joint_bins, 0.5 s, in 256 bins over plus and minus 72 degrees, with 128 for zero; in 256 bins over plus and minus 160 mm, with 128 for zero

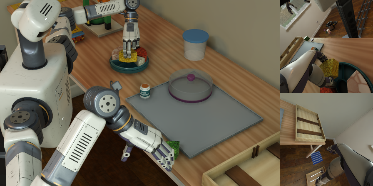R joints 93 73 -47 120 -94 103 -137, 437 -331 334, 0 0 -100, 100 0 0, 96, tips 15 -12 123, 21 106 124, 4 106 125, -13 107 122, -28 104 102. L joints 114 108 -108 84 118 -105 -103, 272 593 98, 0 0 -100, -6 100 0, 51, tips 15 -13 125, 24 -79 125, 6 -80 125, -10 -43 56, -22 -42 51. Torso joints 673. Base. Camera 507 -1153 1156, -8 80 -59, 100 10 -1

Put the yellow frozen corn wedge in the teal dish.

128 128 128 128 128 128 128 255 128 128 128 128 128 128 128 128 128 128 128 128 128 128 128 125 128 119 127 129 139 121 96 129 128 127 128 128 128 128 128 128 128 128 128 128 128 128 128 128 128 128
